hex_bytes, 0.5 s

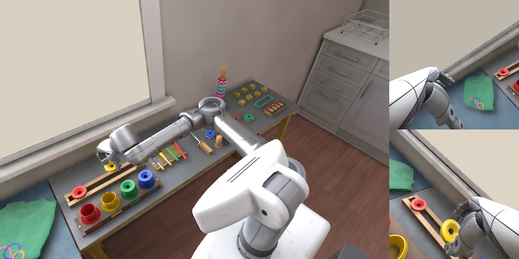R -306 765 595, 0 100 0, -81 0 59, 52, tips 13 14 134, 26 83 135, 7 82 135, -10 44 64. L -515 557 227, 0 100 0, 71 0 -70, 104, tips 9 10 133, 25 -112 135, 7 -113 135, -11 -113 131. Base. Camera 895, 2 69 73, 100 -3 0

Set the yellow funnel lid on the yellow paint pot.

B695437A07FA7F53E2A4A800800800800800800800800800800800800800800800800800800000800800800800800800800800800800800800800800800
